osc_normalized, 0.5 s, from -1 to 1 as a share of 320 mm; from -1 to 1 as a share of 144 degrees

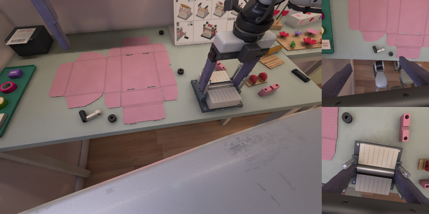R 360 -308 53, 0 0 -100, -17 -99 0, 106. L 419 135 245, 0 0 -100, 0 -100 0, 128. Base. Head -20 57. Camera 136 -23 387, 51 -18 -84, -33 -94 0

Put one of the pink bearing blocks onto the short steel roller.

[0.002, 0.001, 0.155, 0.000, 0.000, 0.000, -0.65, 0.000, 0.000, 0.000, 0.000, 0.000, 0.000, -1.00, 0.000, 0.000, 0.000, 0.000, 0.000]
